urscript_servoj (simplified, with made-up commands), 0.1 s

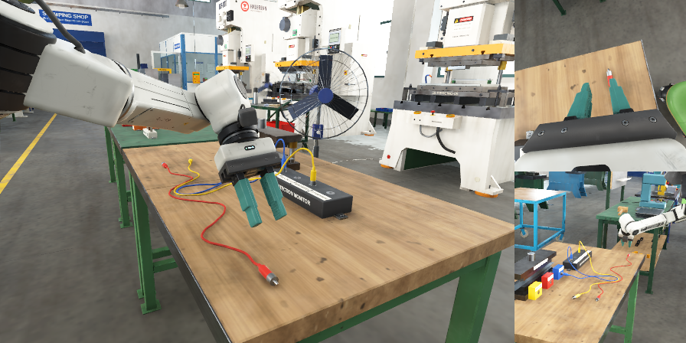R joints 102 75 -115 122 34 -102 -44, 592 -422 91, -13 -60 -79, -95 31 -8, 34. Torso joints 452. Base. Camera 248 -726 295, 70 66 -28, 69 -72 1
servoj([1.7812, 1.3083, -2.0072, 2.1380, 0.5970, -1.7841, -0.7676])
rq_move(162)
set_torso([0.452])
set_base([0.000, 0.000, 0.0000])

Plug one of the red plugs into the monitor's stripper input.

servoj([1.7938, 1.3144, -2.0311, 2.1010, 0.6292, -1.7717, -0.8182])
set_base([0.000, 0.000, -0.0001])
